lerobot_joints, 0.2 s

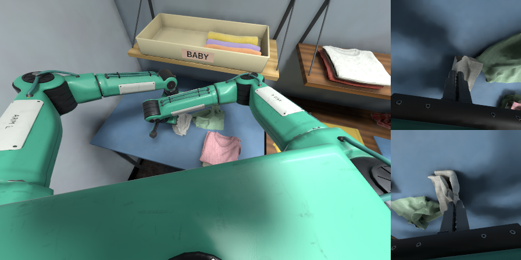R joints 72 6 -98 95 53 -99 116, 527 33 95, 30 -28 -91, 43 89 -13, 3. L joints 83 16 -106 82 87 -64 -137, 617 -5 94, 2 -13 -99, -41 -91 11, 3. Torso joints 673. Base. Camera 122 -12 687, 49 -9 -87, -18 -98 0
{"right_j1.pos": 71.7, "right_j2.pos": 6.3, "right_j3.pos": -98.0, "right_j4.pos": 95.0, "right_j5.pos": 53.1, "right_j6.pos": -99.3, "right_j7.pos": 115.5, "right_grip.pos": 3, "left_j1.pos": 83.3, "left_j2.pos": 15.7, "left_j3.pos": -106.0, "left_j4.pos": 82.1, "left_j5.pos": 87.4, "left_j6.pos": -63.8, "left_j7.pos": -136.6, "left_grip.pos": 2, "t1.pos": 673.1, "forward.pos": 0.0, "left.pos": 0.0, "turn_left.pos": 0.0}

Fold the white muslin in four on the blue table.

{"right_j1.pos": 70.6, "right_j2.pos": 3.2, "right_j3.pos": -98.3, "right_j4.pos": 89.4, "right_j5.pos": 53.7, "right_j6.pos": -98.8, "right_j7.pos": 113.3, "right_grip.pos": 3, "left_j1.pos": 81.3, "left_j2.pos": 17.4, "left_j3.pos": -105.3, "left_j4.pos": 80.3, "left_j5.pos": 88.5, "left_j6.pos": -62.6, "left_j7.pos": -140.5, "left_grip.pos": 3, "t1.pos": 673.0, "forward.pos": 0.1, "left.pos": 0.0, "turn_left.pos": 0.0}
